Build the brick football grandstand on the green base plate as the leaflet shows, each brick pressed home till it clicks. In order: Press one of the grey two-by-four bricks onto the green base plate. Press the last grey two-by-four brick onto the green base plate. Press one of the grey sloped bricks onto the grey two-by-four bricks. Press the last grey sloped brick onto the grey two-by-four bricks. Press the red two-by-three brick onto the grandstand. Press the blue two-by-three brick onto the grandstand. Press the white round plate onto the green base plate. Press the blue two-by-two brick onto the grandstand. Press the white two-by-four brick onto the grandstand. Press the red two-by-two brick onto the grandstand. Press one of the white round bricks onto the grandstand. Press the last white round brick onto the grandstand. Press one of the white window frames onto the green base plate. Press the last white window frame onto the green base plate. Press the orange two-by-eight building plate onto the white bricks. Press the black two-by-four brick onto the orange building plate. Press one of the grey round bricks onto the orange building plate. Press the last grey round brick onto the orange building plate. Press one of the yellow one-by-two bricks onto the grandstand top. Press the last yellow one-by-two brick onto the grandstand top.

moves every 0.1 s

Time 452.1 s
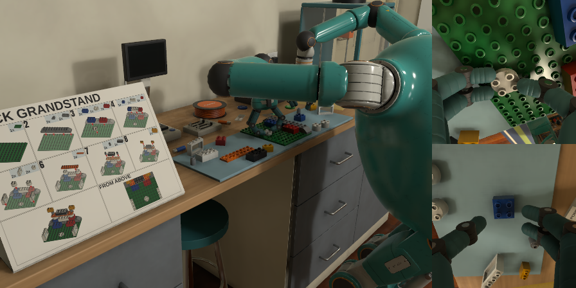C522 R581608616500600500427500568041t500470645i512528646m488529646e649528640 L545622571512599494594490531023t500522630i512484630m488482631e509559506

L499501499
L500501498t500491495i500504499
L501501498
L502501499
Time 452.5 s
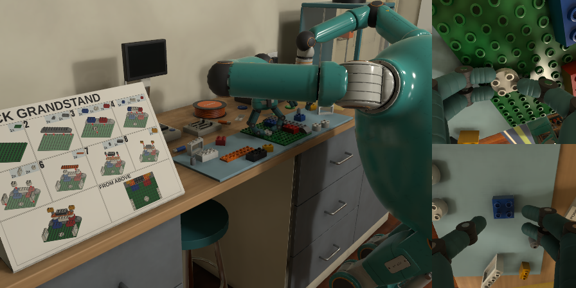C522 R581608616500600500427500568041t500470645i512528646m488529646e649528640 L545622571512599494594491532023t500522630i512484630m488482631e508559506

L502501501
L500502502
hold
L499503501
L500504500
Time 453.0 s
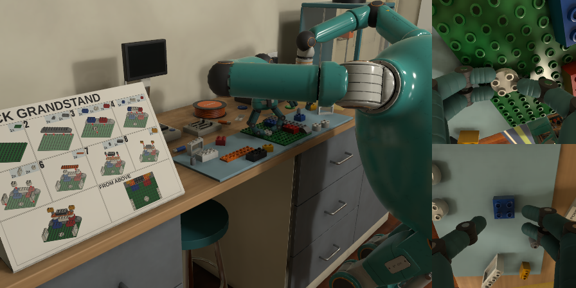C522 R581608615500600500427500568041t500470645i512528646m488529646e649528640 L545622571512599494594491531023t500522630i512484630m488482631e509559506

L500505500
L500506500
hold
hold
L500503500t500495498i500502500m500504498
